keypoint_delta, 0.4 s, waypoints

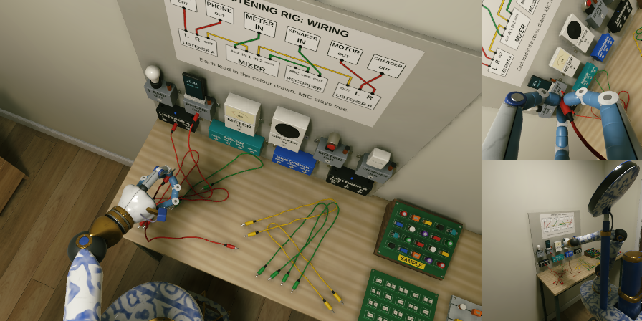R -154 895 329, 58 30 76, -13 95 -27, 8, tips 0 -10 133, 11 6 133, -11 7 134. Base. Camera 1282, 1 93 38, 100 -1 0

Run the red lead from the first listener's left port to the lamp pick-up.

R466577586454558505449539503t500503499i489497494m510497494 B500500500
